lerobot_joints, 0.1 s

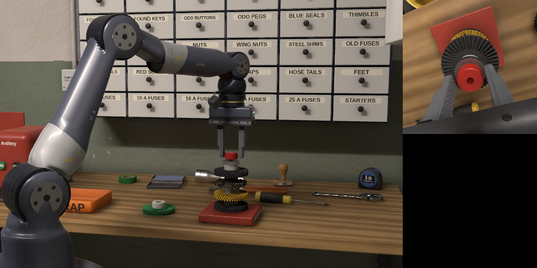R joints 28 35 61 0 85 143, 517 -239 172, 0 0 -100, -16 99 0, 40. Torso joints 448. Camera -778 -781 406, 89 43 -13, 44 -90 0
{"j1.pos": 27.7, "j2.pos": 35.0, "j3.pos": 60.6, "j4.pos": 0.1, "j5.pos": 84.6, "j6.pos": 143.3, "grip.pos": 36, "t1.pos": 448.2}

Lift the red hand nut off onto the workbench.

{"j1.pos": 27.7, "j2.pos": 34.9, "j3.pos": 60.7, "j4.pos": 0.1, "j5.pos": 84.6, "j6.pos": 164.3, "grip.pos": 36, "t1.pos": 448.2}
